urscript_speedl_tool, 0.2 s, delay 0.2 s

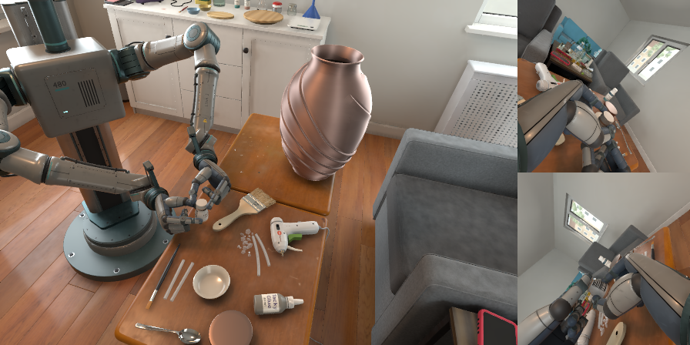R -114 577 499, 99 -11 -10, -10 -1 -99, 7, tips 17 28 121, 15 68 123, 7 33 73, -8 29 66, -17 31 58. L -104 538 505, -33 15 -93, -94 1 34, 9, tips 16 -25 122, 15 -67 123, 7 -32 74, -8 -28 67, -17 -30 58. Camera 661, 4 65 76, 100 -5 0

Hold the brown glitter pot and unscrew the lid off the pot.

speedl(in_tool([0.000, 0.000, 0.000, 0.00, 0.00, 0.00]), a=5) # right
rq_move(255) # right
set_thumb([-0.007, -0.044, 0.023]) # right
set_index([-0.010, 0.052, 0.020]) # right
set_middle([0.000, 0.000, 0.000]) # right
set_ring([0.000, 0.000, 0.000]) # right
set_little([0.000, 0.000, -0.005]) # right
speedl(in_tool([0.000, 0.000, 0.000, 0.00, 0.00, 0.00]), a=5) # left
rq_move(212) # left
set_thumb([0.000, 0.000, 0.000]) # left
set_index([0.000, 0.000, 0.000]) # left
set_middle([0.000, -0.009, 0.015]) # left
set_ring([-0.003, -0.004, 0.020]) # left
set_little([0.000, 0.000, 0.000]) # left
